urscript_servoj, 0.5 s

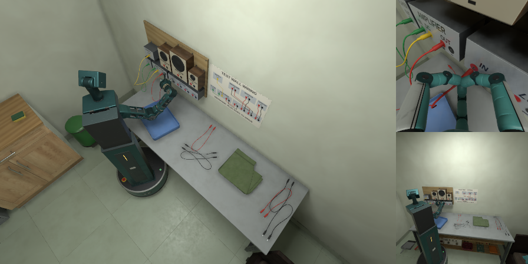R joints 84 46 91 92 -105 89, 350 -472 290, 80 -25 -55, -51 -77 -39, 0, tips 0 -9 137, 5 3 134, -9 5 137. Torso joints 555. Base. Camera -979 -355 1620, 50 -14 -86, -29 -96 0
servoj([1.4640, 0.8084, 1.5956, 1.6045, -1.8379, 1.5481])
rq_move(254)
set_thumb([0.000, -0.009, 0.137])
set_index([0.005, 0.003, 0.134])
set_middle([-0.009, 0.005, 0.137])
set_torso([0.555])
set_base([0.000, 0.000, 0.0000])

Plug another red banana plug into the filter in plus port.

servoj([1.4477, 0.8472, 1.4975, 1.5754, -1.8262, 1.4873])
rq_move(234)
set_thumb([0.000, 0.011, 0.120])
set_index([-0.014, -0.008, 0.114])
set_middle([0.015, -0.009, 0.111])
set_base([0.000, 0.000, -0.0002])
